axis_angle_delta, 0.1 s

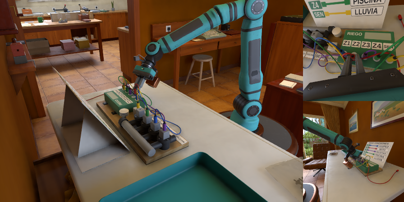R 780 -5 107, 55 40 -74, 59 -81 0, 12. Camera 980 999 558, -24 -86 -46, -96 27 -1

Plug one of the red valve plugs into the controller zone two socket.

position: 1.2 0.9 0.0; rotation: 0.35 -0.85 0.40 0.1; gripper: 0.0
